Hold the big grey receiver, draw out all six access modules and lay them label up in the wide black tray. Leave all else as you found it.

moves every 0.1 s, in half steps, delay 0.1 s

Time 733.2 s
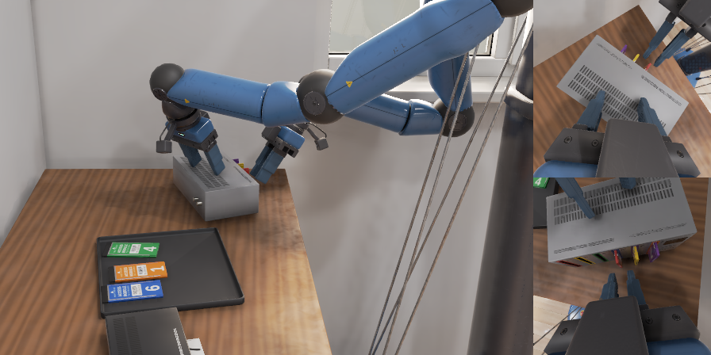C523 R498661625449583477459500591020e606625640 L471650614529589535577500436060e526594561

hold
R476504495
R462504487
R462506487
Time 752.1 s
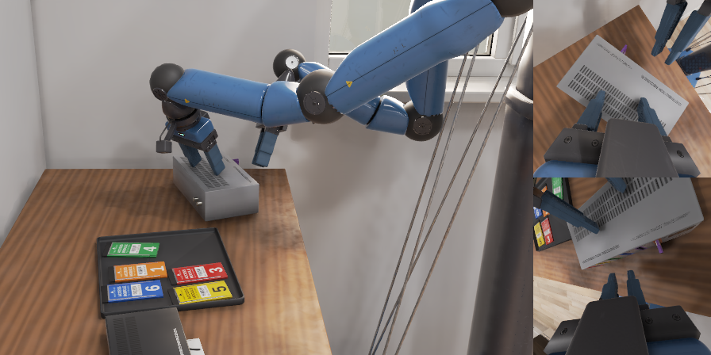C523 R498653627471587460473533590020e589628639 L471650614529589535577500436060e526594561

R473538565531488515500
R473532552529488514500
R471524533529488514500
R472516519526490512500
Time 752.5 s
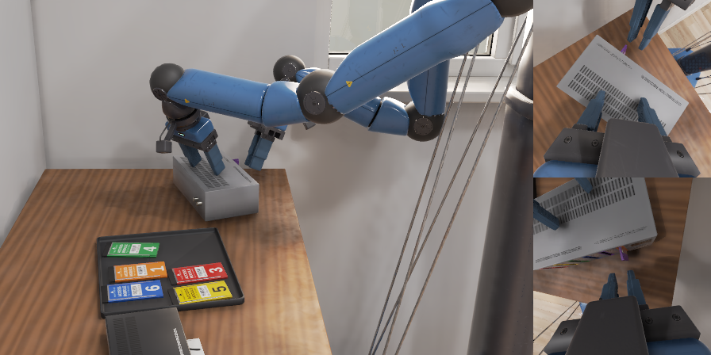C523 R493659638464590477462508592020e590628638 L471650614529589535577500436060e526594561

R480510508517494507500
R489506502
hold
hold
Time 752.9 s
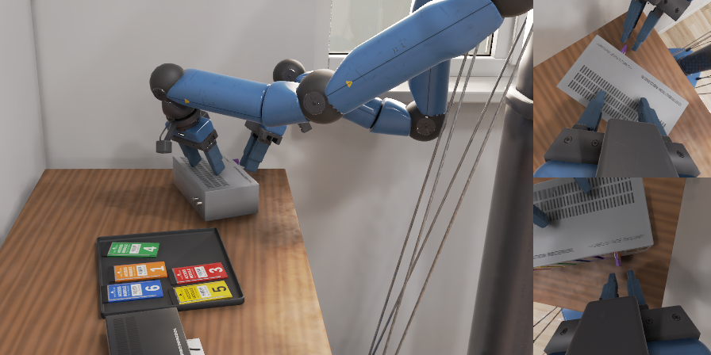C523 R492660639461591483460500591020e590628638 L471650614529589535577500436060e525594561

hold
hold
R493506503
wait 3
R477504494
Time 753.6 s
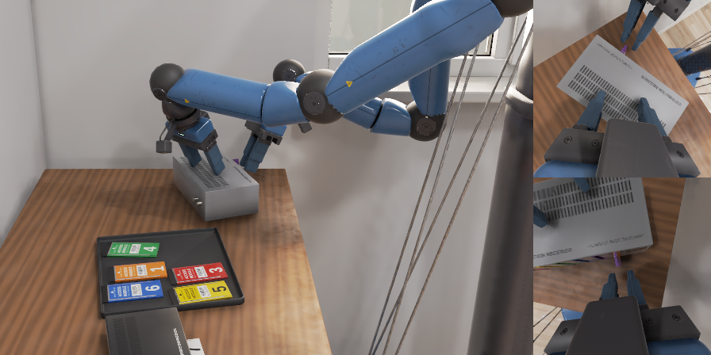C523 R492660639461591483460500591020e590627638 L471650614529589535577500436060e525594561

R462504487
R462504487
R473506490498500499480
R481504496
